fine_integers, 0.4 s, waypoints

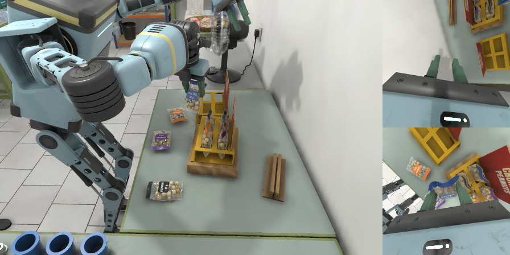R 472 -184 201, 15 23 -96, 87 -48 2, 46. L 626 -66 383, 43 -41 -80, -64 49 -60, 30. Base. Camera 474 -924 605, -2 80 -60, 100 2 -1
47213,-18392,20120,-25761,-15233,-3782,4558,62598,-6613,38329,-12040,25115,-8691,3033,0,0,0

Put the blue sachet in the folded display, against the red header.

50960,-7674,18774,-28015,-7675,-8035,4492,62602,-6597,38354,-12037,25114,-8706,3033,7,15,3
